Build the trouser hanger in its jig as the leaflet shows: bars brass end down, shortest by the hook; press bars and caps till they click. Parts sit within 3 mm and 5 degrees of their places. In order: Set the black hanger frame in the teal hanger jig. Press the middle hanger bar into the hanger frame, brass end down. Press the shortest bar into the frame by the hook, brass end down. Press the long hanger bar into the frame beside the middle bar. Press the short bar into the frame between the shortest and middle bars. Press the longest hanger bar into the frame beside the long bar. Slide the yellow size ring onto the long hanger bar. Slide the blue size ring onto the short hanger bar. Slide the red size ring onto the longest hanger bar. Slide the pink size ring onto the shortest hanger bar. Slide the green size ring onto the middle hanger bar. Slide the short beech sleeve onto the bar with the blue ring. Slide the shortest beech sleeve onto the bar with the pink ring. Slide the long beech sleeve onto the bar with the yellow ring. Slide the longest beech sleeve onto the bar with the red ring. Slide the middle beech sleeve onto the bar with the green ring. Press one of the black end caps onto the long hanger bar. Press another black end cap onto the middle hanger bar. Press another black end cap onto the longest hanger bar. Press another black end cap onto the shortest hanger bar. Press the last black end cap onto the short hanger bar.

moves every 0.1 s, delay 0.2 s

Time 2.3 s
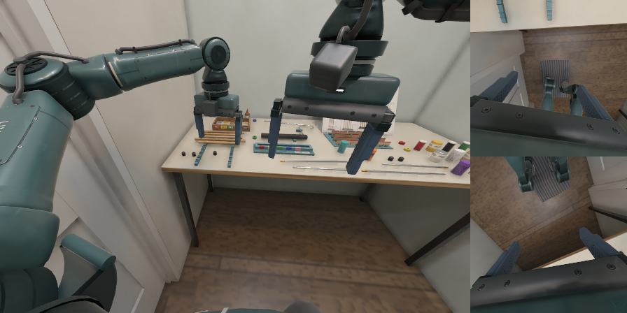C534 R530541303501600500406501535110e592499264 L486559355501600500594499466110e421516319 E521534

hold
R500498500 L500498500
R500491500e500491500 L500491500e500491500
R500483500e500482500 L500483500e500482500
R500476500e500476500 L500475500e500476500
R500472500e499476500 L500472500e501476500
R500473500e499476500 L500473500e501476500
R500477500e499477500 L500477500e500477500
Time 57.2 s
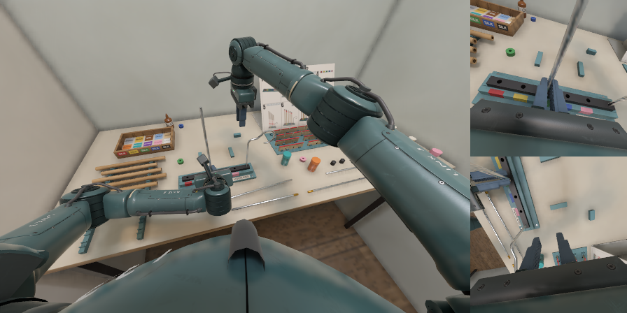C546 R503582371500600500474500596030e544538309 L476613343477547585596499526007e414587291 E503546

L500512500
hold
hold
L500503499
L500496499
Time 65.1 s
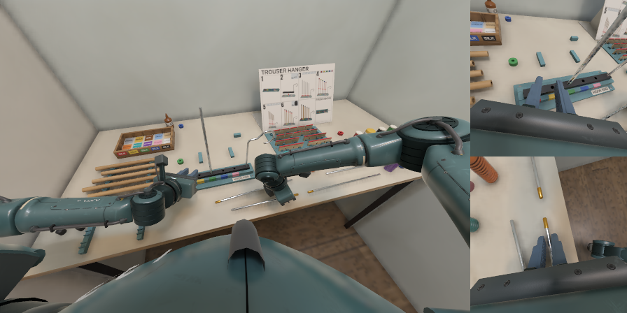C546 R546628323549586513526500403008e586548304 L461609335516550585598499482024e380568272 E503546

R500498500500500501500
R499486500501501502500
R497474501502503504500
R493474503505507508500
R489482504507510512500
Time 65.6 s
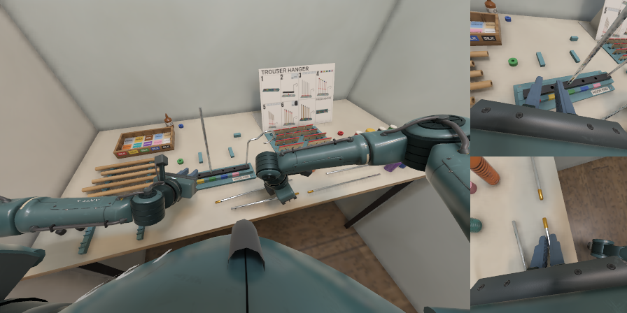C546 R546624323547587514525502403007e587547304 L461609335516550585598499482024e380568272 E503546

R487487506508511513500
R486487506508511513500
R486488507508511513500
R486488507508511514500
R486489507508511514500
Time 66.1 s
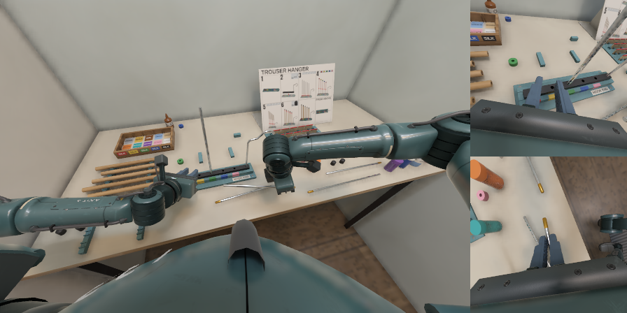C546 R540615325531594518505517402007e593544301 L461609335516549585598499482024e380568272 E503546

R485488507508511514500
R485488507508510513500
R484488508508511514500e507498496
R484489508508511514500
R485489508508511513500
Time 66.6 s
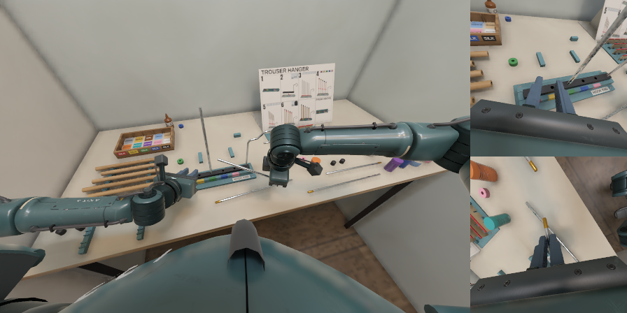C546 R532609329511596527481529406007e598544299 L461609335516550585598499482024e380568272 E503546

R484490508508511513500
R483490509508511514500
R483491509508511514500
R483492509508510513500
R482493509509510514500
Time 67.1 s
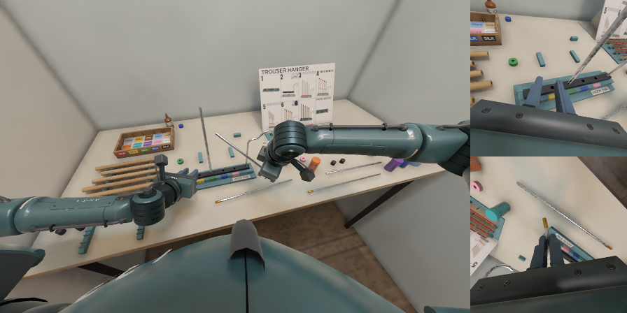C546 R523603333495592539454533417007e600545298 L461609335516549585598499482024e380568272 E503546

R482494509508511514500
R482495509508511514500
R482496510508511513500
R482498510509511513500
R483499510509511513500
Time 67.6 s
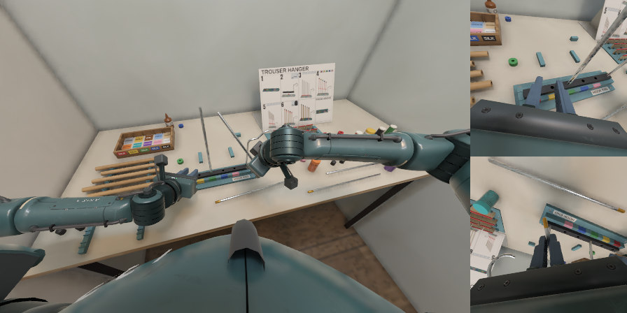C546 R515600337483583552434530431007e599550298 L461609335516550585598499482024e380568272 E503546

R483500509508511514500
R483501509508511514500e489517502
R484502509508511513500
R484503510509511513500
R484503509509511514500
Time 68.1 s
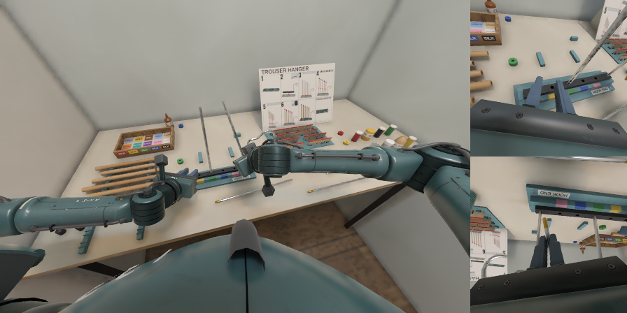C546 R505599342476568569414518452007e594559299 L461609335516550585598499482024e380567272 E503546

R486504508508510513500
R490507506506508510500
R494509504505506507500
R497510502503504505500
R498507501502503504500
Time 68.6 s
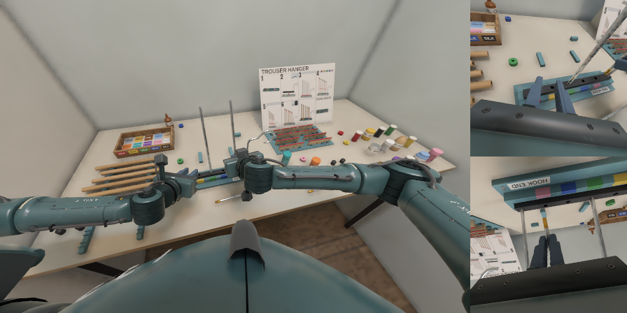C546 R498602346476554581405504469007e587570298 L461609335516550585598499482024e380567272 E503546

R499504501
R499502501501501501500
hold
R500500500
hold
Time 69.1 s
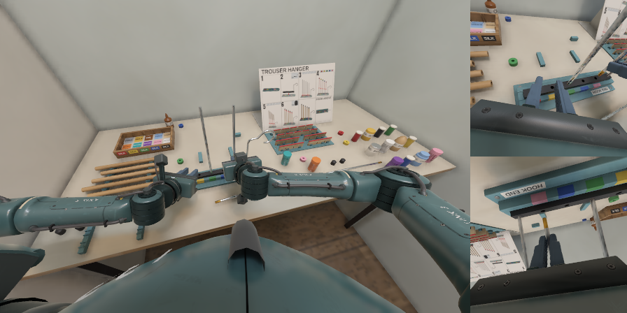C546 R497605347477550583404500473007e585574297 L461609335516549585598499482024e380567272 E503546

hold
R500503500
R501506500
R500508499
R500507499
R500507500e499500500
R500507500
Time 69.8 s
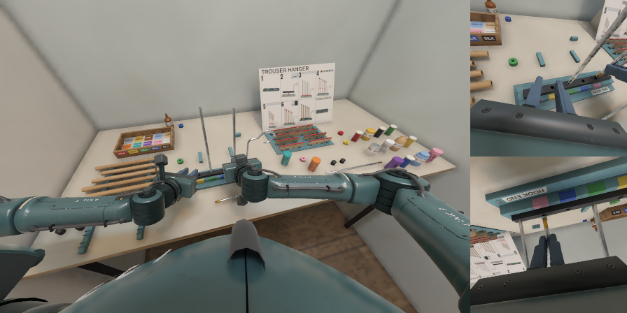C546 R497607347477550583404500473007e585575296 L461609335516550585598499482024e380567272 E503546

hold
R500502500
hold
hold
R500506500
R500512500
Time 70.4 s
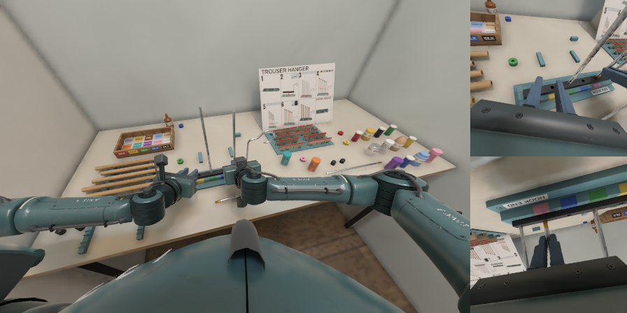C546 R497609347477550583404500473007e585576296 L461609335516550585598499482024e380568272 E503546

R500513499
R500510500
R500508500
R501509500
R501510499
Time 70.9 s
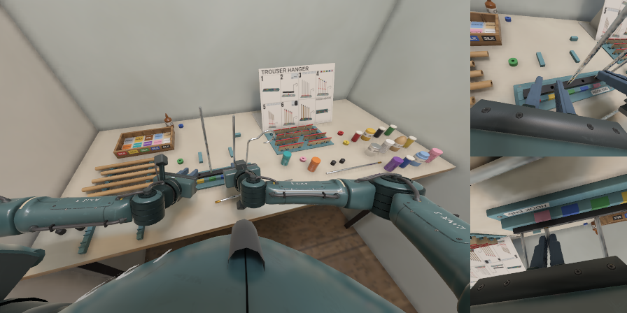C546 R497613347476549584404500473007e584578295 L461609335516549585598499482024e380568272 E503546

R501511499
R501512499
hold
R501511499
R501509499
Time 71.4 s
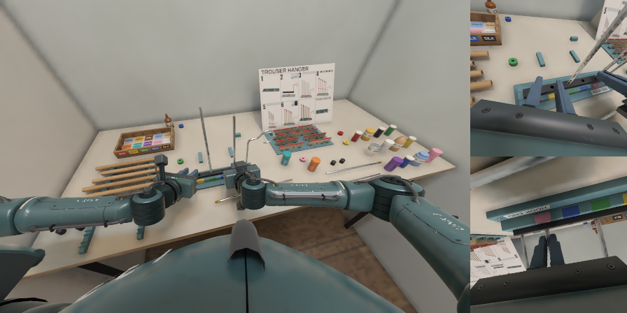C546 R497614347476548585404500473007e585579294 L461609335516549585598499482024e380568272 E503546

R501504499
R501498499e500494504
R500497499
R500497500
hold
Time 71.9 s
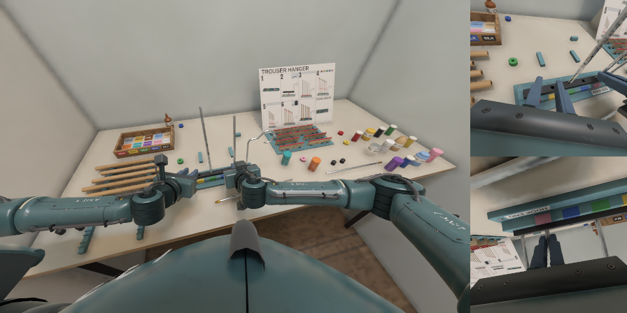C546 R497614347477550583404500473007e585578294 L461609335516550585598499482024e380567272 E503546

hold
hold
R500500500500500500519 L494486507497497505500
R500501500 L488471515493495510500
L485462518491494513500e505474522
R501500497500500501500 L484461517489494513500
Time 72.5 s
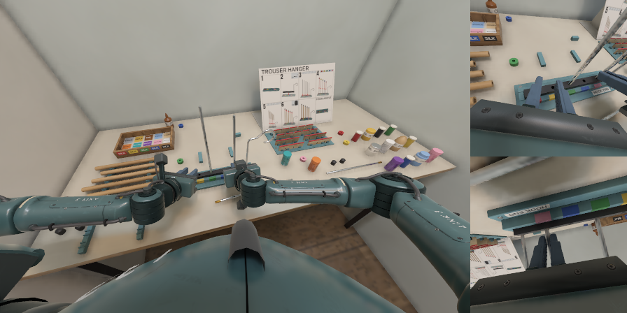C546 R497613347477550583404500473013e585577295 L460607336514551585599501483024e381567273 E503546

R503494487499501502500 L484459515487496512500
R505488477496501504500 L486459512485498510500
R503485478492502509500 L488458507484501507500
R500486486489504512500 L490457502483504504500
R498487491487505513500e505496500 L491456497484507501500
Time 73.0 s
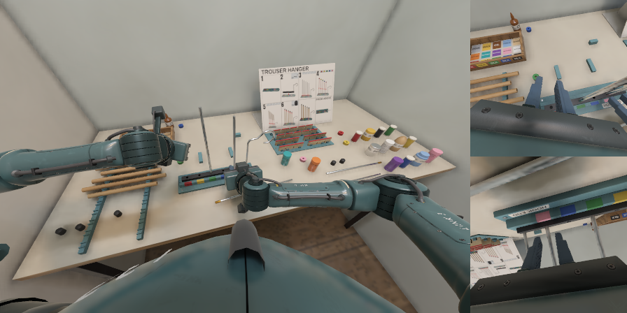C546 R498612343476551583403498474026e587578294 L453589343497566575598518489024e383553283 E503546

R498487493486505513500 L493456492485510499500
R498486494486505513500e503497500 L495457487487512498500e494477494
R497487494486505513500e502498500 L496457483489513497500
R497486494485506512500e501497502 L498458478491514496500
R497486494485507512500e500497502 L499460474492516496500
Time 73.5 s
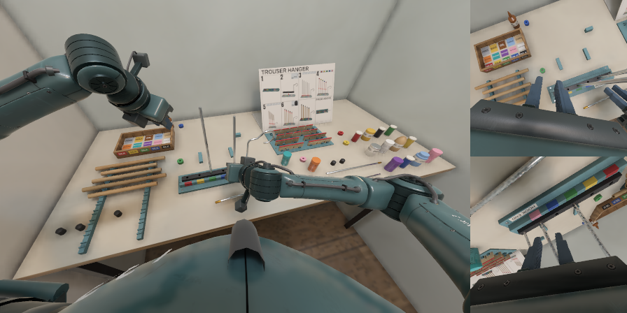C546 R498604336470563571406471486026e590577293 L448564342502585553594516470024e382540283 E503546

R497486494485507511500 L500462471493516495500
R497486494485507510500 L501463469494516495500
R497486495485507510500 L502467469496516496500
R497486494485508510500 L502471471497515496500
R496487493484508509500 L502482482498509498500
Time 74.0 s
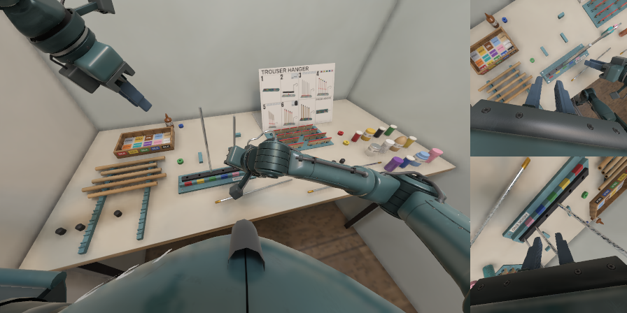C546 R497597333463574556413451507026e589575294 L448543328522590538583504444024e379533279 E503546

R495489491484508508500 L501494493
R494495490484508508500
R494503489484508507500
R494509490484509506500
R495514491484509506500e495508497
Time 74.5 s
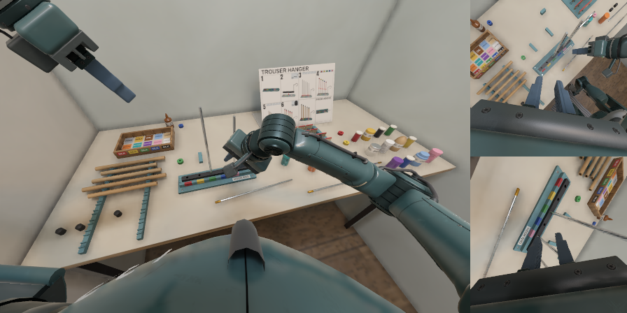C546 R495591329458582540425444535026e586576295 L449535320529590532574500433024e378531277 E503546

R497516492483509506500
R498516493483509505500
R497516494483510504500
R497516494483510503500
R498516494483509503500
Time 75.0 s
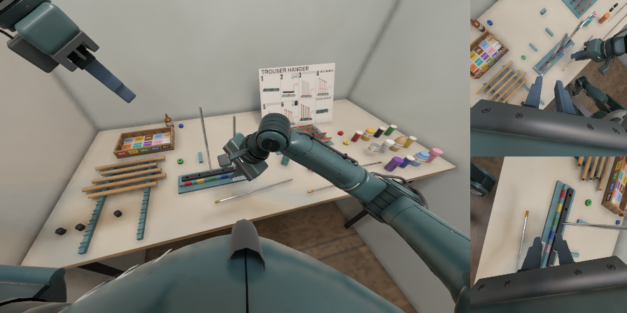C546 R493597325455587521438452562026e583581293 L448535320529590532574500433024e378531277 E503546

R498515494484509502500
R498516494483510502500
R498516494483510501500
R498516494483509500500
R498516494483509500500
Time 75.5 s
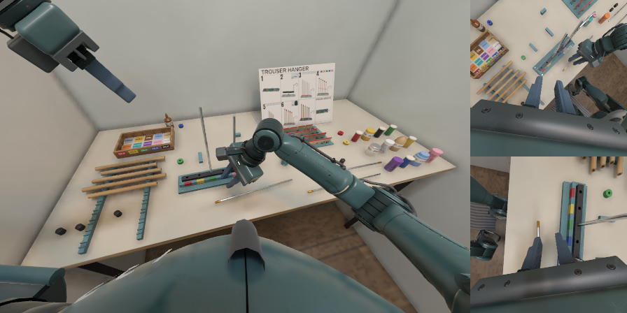C546 R491606321453588503452472583026e580586291 L449535320529590532574500433024e378531277 E503546

R499518496485508499500
R500519497488507499500
R500513498493504499500
hold
hold
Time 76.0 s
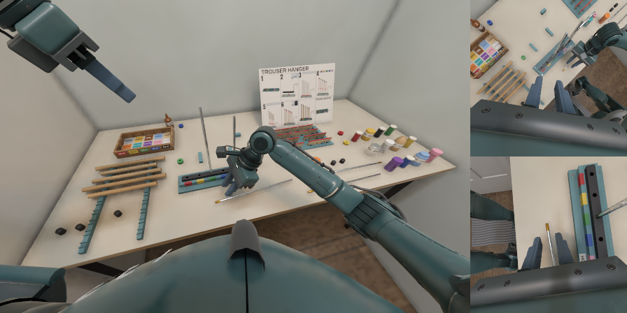C546 R491615319453587485466498594026e576590289 L449535320529590532574500433024e378531277 E503546

hold
R500514500
R500527500
R501528499
R501519500
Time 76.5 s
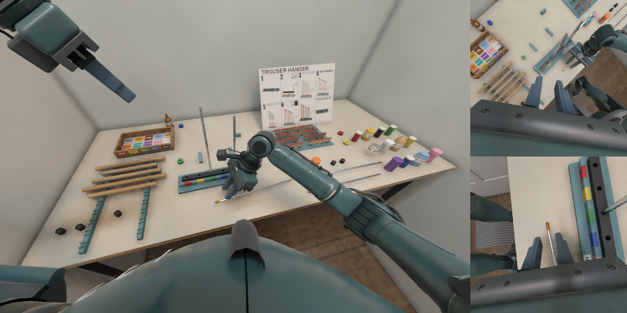C546 R491620319453587484467500594026e576591288 L449535320529590532574500433024e378531277 E503546

R500513500
R500509501
R500505500
hold
R500504500
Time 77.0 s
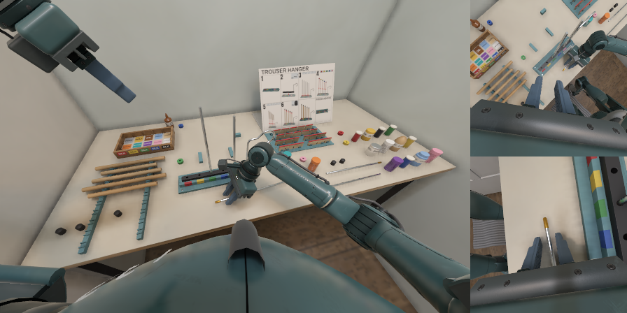C546 R491627319453587484467500594026e576594285 L449535320529590533574500433024e378531278 E503546

hold
R500503500500500500474
R500502500
R500501500
hold
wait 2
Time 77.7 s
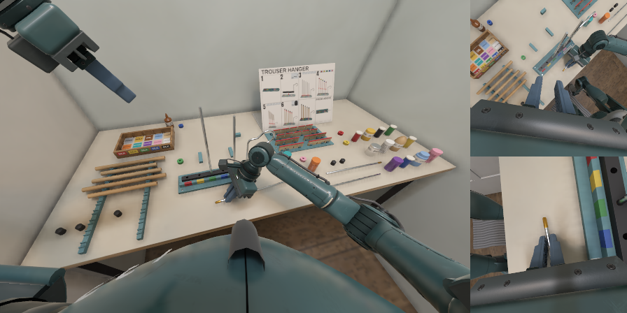C546 R491627319453587484467500594007e577594285 L448535320529590532574500433024e378531277 E503546

R499498500
R498484499502499499500
R495468498505497499500e500488512
R491462495510493498500
R487466492514490496500
R484469490516489496500
R483470490516488496500
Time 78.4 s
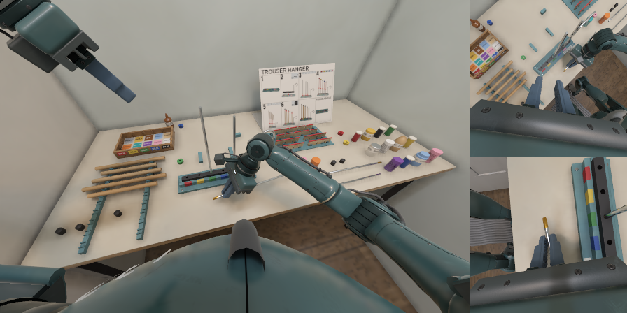C546 R489617318455588488462493592007e576591288 L449535320529590532574500433024e378531278 E503546

R483471489515488495500
R482471489515489495500
R482471489515488495500
R482471490515488495500
R482470490515488495500
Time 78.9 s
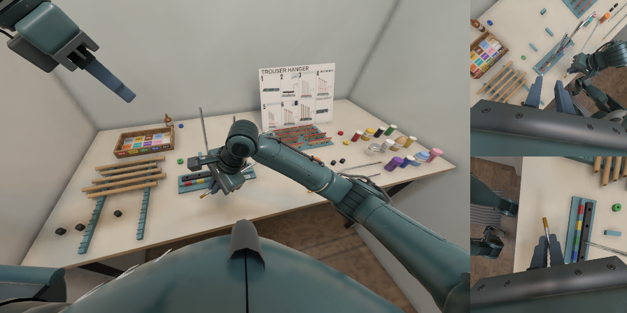C546 R481601312462593506443472578007e568583297 L449535320529590532574500433024e378531277 E503546

R482470489515488495500e477472515
R481470489515488495500e479462517
R481470490515489495500e478457516
R481470490515489495500e478451514
R480470491515488494500e477451510
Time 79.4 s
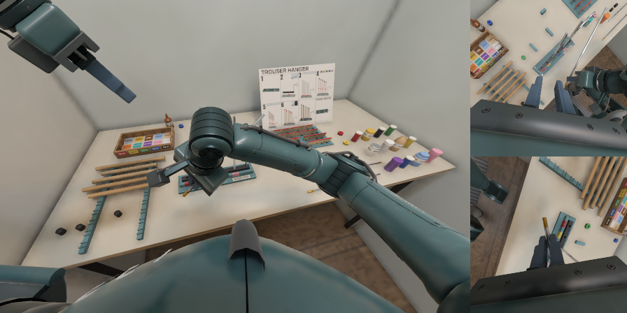C546 R471586307467592523426460554007e556569305 L449535320529590532574500433024e378531277 E503546

R478470494515488494500e476448506
R478473498515488494500e478452502
R483487510515489494500
R489502522515488494500
R496516528515488494500
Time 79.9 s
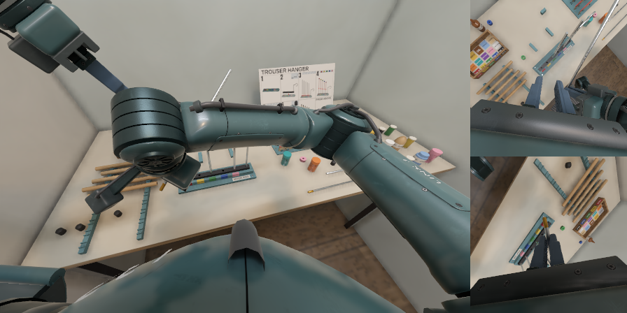C546 R461571303469586541413457525007e544543309 L449535320529590532574500433024e378531277 E503546

R503522529515489494500
R507525527515489493500
R508525526515489493500e513509501
R508525526515490493500
R508526526515490493500
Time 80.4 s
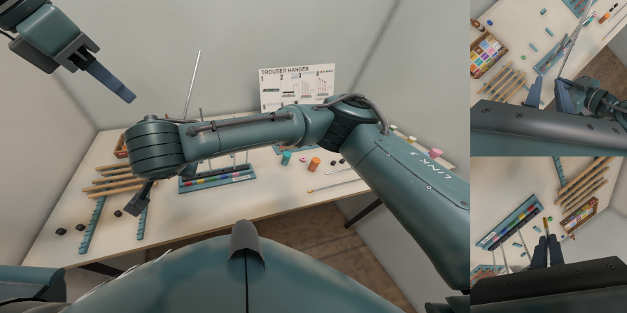C546 R459579316468576557407464496007e547541309 L449535320529590532574500433024e378531277 E503546

R508525526515490493500
R508525525515490492500
R508526525516490492500
R507526523515490493500e507503500
R505524518512492494500
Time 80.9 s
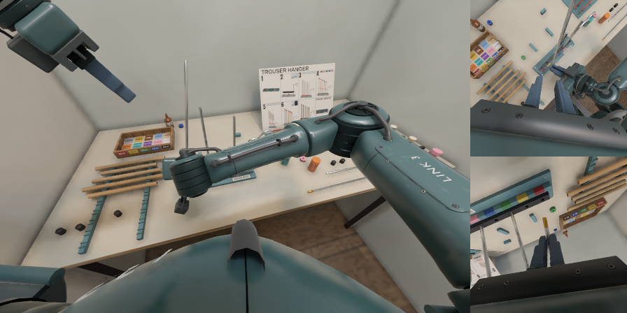C546 R462591329466562570406481471007e553545310 L449535320529590532574500433024e378531277 E503546

R504521512509495495500
R502517506506497497500
R501511504504498498500
R501506502502498499500
R500503501501499500500
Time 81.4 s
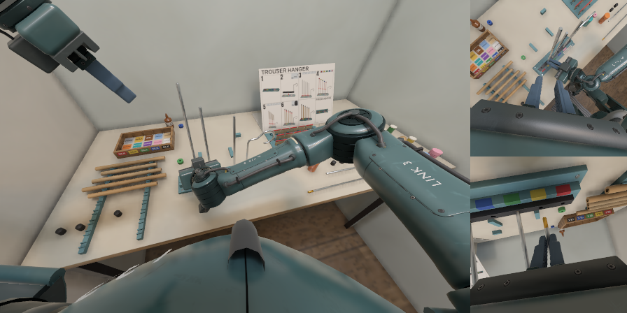C546 R465603337462551577410498457007e554549310 L449535320529590532574500433024e378531277 E503546

R500501501501500500500
R500500500
hold
hold
R501503500
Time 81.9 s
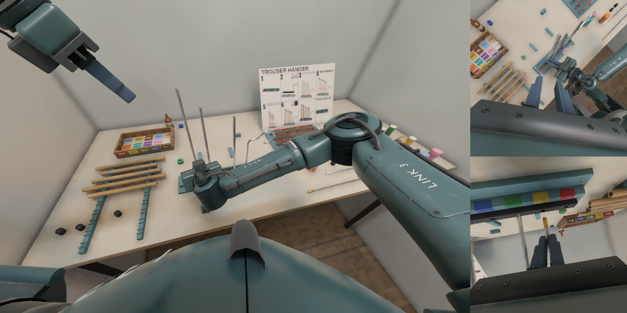C546 R465605338461549578410500455007e554550309 L449535320529590532574500433024e378531277 E503546

R501506500
R500507500
R500507500
R500507499
R500507500e499501500
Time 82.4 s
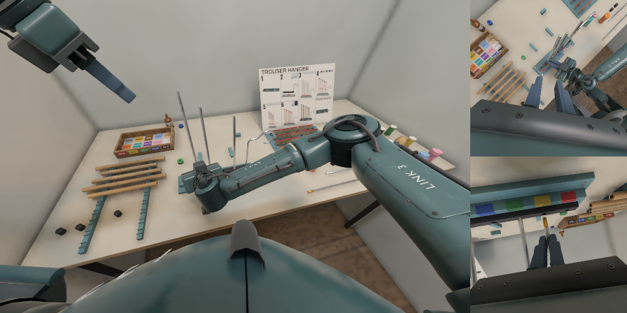C546 R465607338461549578410500456007e554551309 L449535320529590532574500433024e378531277 E503546

R500504500
hold
hold
R500506500
R500512500
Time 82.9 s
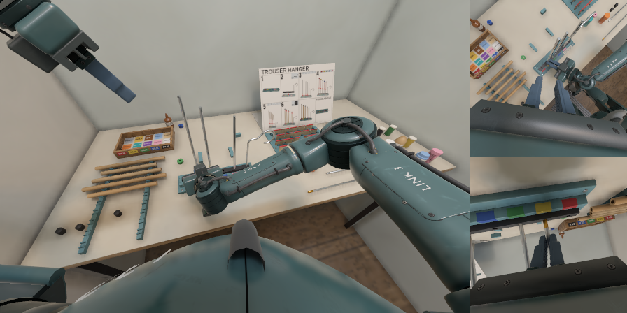C546 R465609338461549578410500455007e554552309 L449535320529590532574500433024e378531277 E503546

R500514500
R500510500
R500508500
R500509500
R501510499
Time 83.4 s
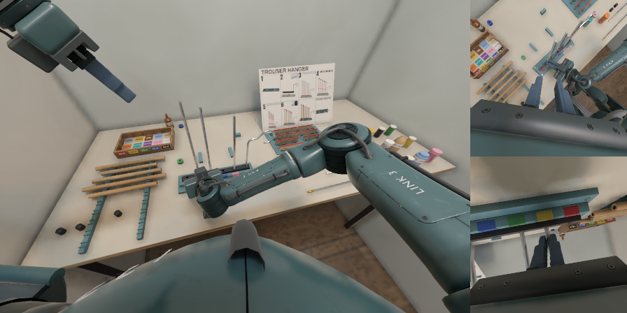C546 R465613338461548579410500456007e553555309 L449535320529590533574500433024e378531278 E503546

R501510499
R501511499
hold
R501510499
R501508499
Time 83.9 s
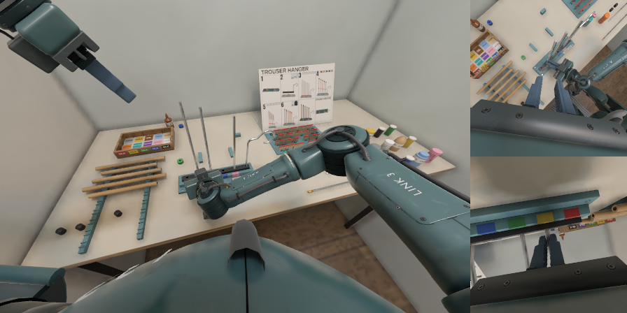C546 R465614338461547579410500455007e553556309 L449535320529590533574500433024e378531278 E503546

R501503499e499495501
R501497499
R500496499
R500496500
hold
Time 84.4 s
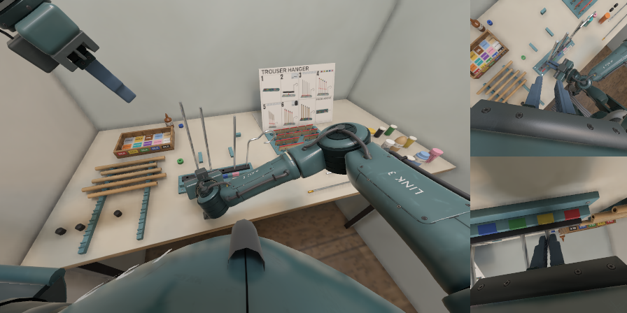C546 R465614338461549578410500456007e553555308 L449535320529590532574500433024e378531277 E503546

R500498500
R500499500500500500519
R500500500
R500501500
hold
R501499498500500499500
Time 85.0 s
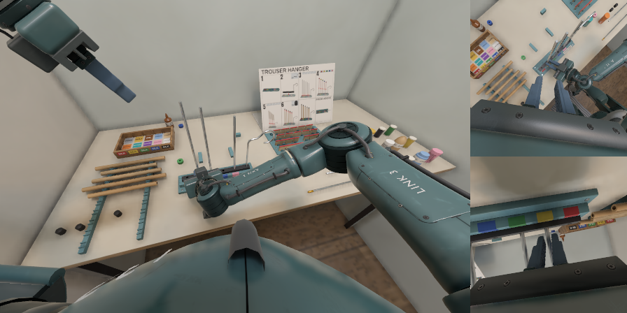C546 R465613338461549578410499456017e553555309 L449535320529590532574500433024e378531278 E503546

R507489486500499497500
R514476476500499494500e506480503
R517464478499498488500e505465504 L500500500
R516455486498497483500e503453504
R514451492497496481500e502448500
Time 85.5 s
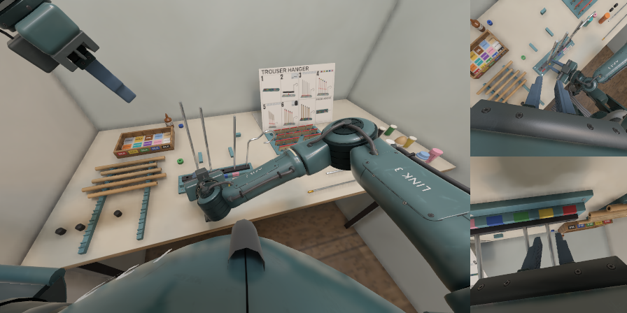C546 R468609333462551577411503455026e555551309 L449535320529590532574500433024e378531277 E503546

R514450495496496480500e504448497
R515451496496496480500e506451494
R518450497495495481500e511454491
R524455499495495481500e517458489
R531458502494494481500
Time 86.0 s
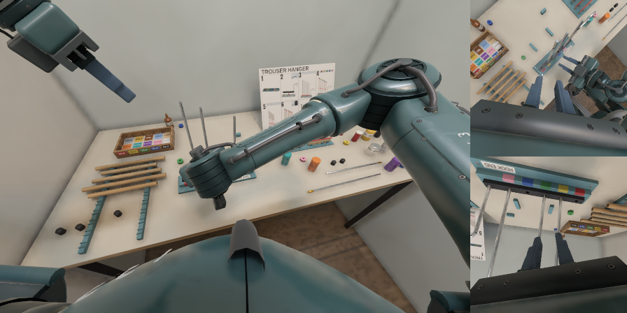C546 R476585328476564573419529448026e557526309 L448535320529590532574500433024e378531277 E503546

R539465504494494481500
R546472506493493482500
R550482509493493482500
R552488510493493483500e538490484
R553494511492493483500e536493484
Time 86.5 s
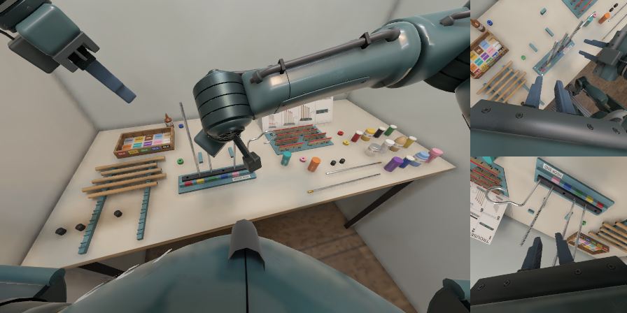C546 R493565330492576565439547437026e571509303 L448535320529590532574500433024e378531277 E503546

R553498512491492483500
R554502512491492483500
R554504512491492484500
R553504512490492485500
R553503512489491485500e524503486
